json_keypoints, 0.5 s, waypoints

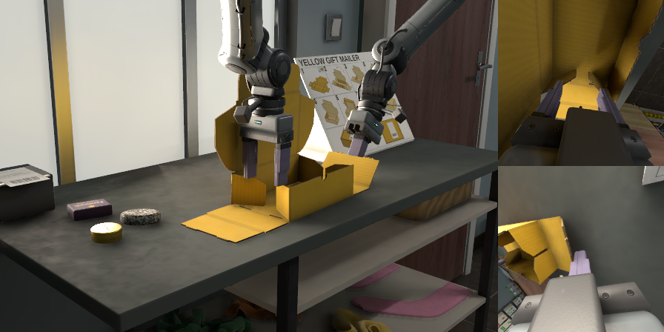R 268 -108 33, -10 49 -87, 18 -85 -50, 0. L 198 214 76, 1 1 -100, -98 -19 -1, 67. Base. Camera -664 906 384, 77 -58 -25, -60 -80 1
{"right": {"points": [280.2, -166.4, 136.4, 266.1, -99.2, 37.5, 269.7, -116.2, 27.5]}, "left": {"points": [197.5, 213.1, 195.7, 155.3, 205.7, 75.4, 241.0, 222.4, 75.9]}, "base": [0.0, 0.0, 0.000]}

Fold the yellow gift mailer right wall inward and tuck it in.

{"right": {"points": [270.6, -133.9, 177.4, 253.1, -49.6, 88.6, 263.6, -100.5, 58.5]}, "left": {"points": [194.6, 210.2, 188.1, 154.0, 202.0, 67.6, 238.3, 218.8, 68.7]}}
